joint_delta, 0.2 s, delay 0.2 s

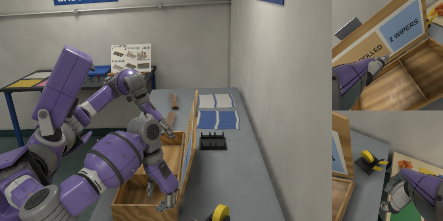R joints 139 50 -84 101 -85 104 -106, 487 -200 1072, -40 18 -90, 83 -35 -43, 28, tips 16 26 124, 21 69 125, 4 70 125, -13 68 121. L joints 152 61 -90 122 102 -97 62, 405 199 1083, -34 1 -94, -94 0 34, 30, tips 55 -104 75, 27 -143 97, 4 -154 102, -17 -145 98. Torso joints 363. Base. Camera 607 -917 1628, -10 93 -37, 99 8 -6

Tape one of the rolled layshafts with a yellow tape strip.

R496510495464503519602493t500506499i500495500m500497500r500499500 L500500500500500500500501i500500500r500500500 B500500500
